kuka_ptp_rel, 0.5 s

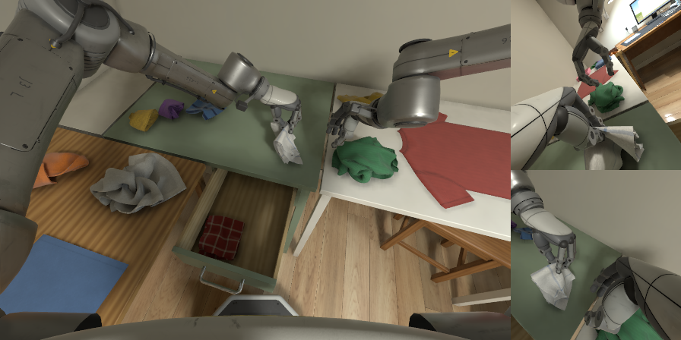R joints 106 73 -118 119 -126 37 -80, 572 -221 939, 2 26 -97, 100 -8 0, 34, tips 14 25 134, 25 76 135, 7 76 135, -11 76 131. L joints 98 28 -124 78 24 30 67, 649 -107 900, -1 -24 -97, 4 97 -24, 0, tips 17 -42 135, 26 -54 136, 5 -52 136, -11 -51 131. Torso joints 690. Base. Head 0 53. Camera 130 -1 1379, 59 0 -80, 0 -100 0

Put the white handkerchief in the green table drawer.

L: PTP_REL {A1 8.79, A2 2.16, A3 -3.25, A4 11.38, A5 2.00, A6 -13.19, A7 10.71}
L: GRIP(0.1)
